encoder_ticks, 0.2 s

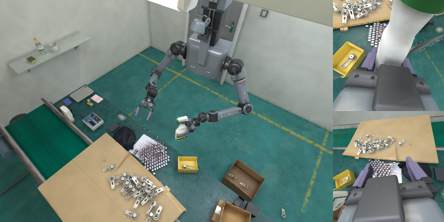R joints 12 32 -18 113 -19 -55 48, 610 -232 350, 85 8 -52, 10 -100 0, 94. L joints 13 36 -40 111 -24 -34 45, 507 69 239, 62 -52 -59, -64 -77 0, 60. Torso joints 554. Base. Camera 1281 391 1502, -55 -33 -77, -52 86 0
2181,2409,1849,3337,1832,1423,2599,94,2193,2461,1594,3307,1775,1657,2555,60,554,0,0,2048

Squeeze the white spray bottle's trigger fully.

2180,2409,1851,3338,1828,1425,2601,94,2192,2460,1593,3309,1778,1656,2553,50,554,-22,26,2122
